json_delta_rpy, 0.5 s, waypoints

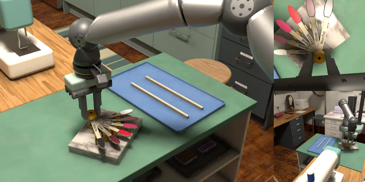R 644 195 874, 0 -1 -100, 8 100 -1, 27. Camera -51 598 1451, 66 -53 -54, -62 -78 1

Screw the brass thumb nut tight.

{"arm": {"position": {"x": 0.0, "y": -0.1, "z": -1.0}, "rotation": {"roll": 0.3, "pitch": 0.0, "yaw": -52.9}, "grip": 0.00}}
